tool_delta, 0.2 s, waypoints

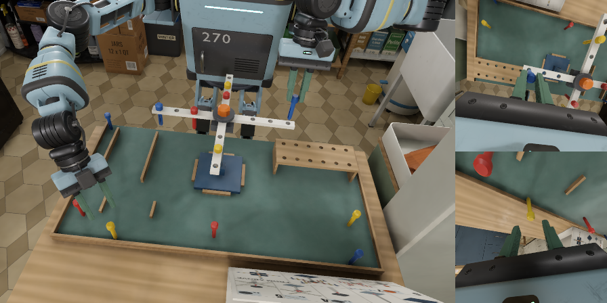R -259 662 386, 33 87 -38, 76 0 65, 42. L 188 445 575, -2 97 -26, -100 0 10, 17. Base. Camera 1630, 5 75 66, 100 -7 0

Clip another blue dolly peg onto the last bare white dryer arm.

R499500505500499501500 L499499504500500500492 B500500500
